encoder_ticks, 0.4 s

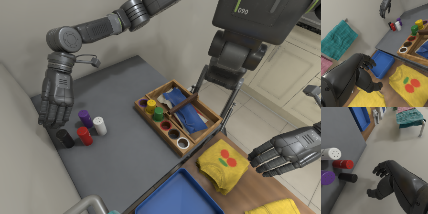R joints 56 36 -31 50 70 -51 -83, 692 -405 177, 53 -31 -79, 50 86 0, 54, tips 15 12 124, 21 81 125, 4 81 126, -13 82 121, -27 83 109. L joints 58 54 -63 103 74 -47 -3, 510 179 193, 12 -12 -99, -69 70 -17, 55, tips 15 -12 124, 21 -82 125, 4 -82 125, -13 -83 122, -27 -85 109. Torso joints 374. Base. Camera 810 -18 608, -58 -24 -78, -47 88 8
2686,2462,1693,2620,2840,1465,1099,54,15,12,124,21,81,125,4,81,126,-13,82,121,-27,83,109,2705,2666,1336,3215,2895,1512,2013,55,15,-12,124,21,-82,125,4,-82,125,-13,-83,122,-27,-85,109,374,0,0,2048

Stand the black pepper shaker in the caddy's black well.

2674,2453,1743,2640,2803,1444,1101,54,15,12,124,21,80,125,4,81,126,-13,81,121,-27,83,109,2757,2677,1359,3242,2921,1456,2034,56,15,-12,124,21,-81,125,4,-82,125,-13,-82,122,-27,-85,109,333,0,0,2048
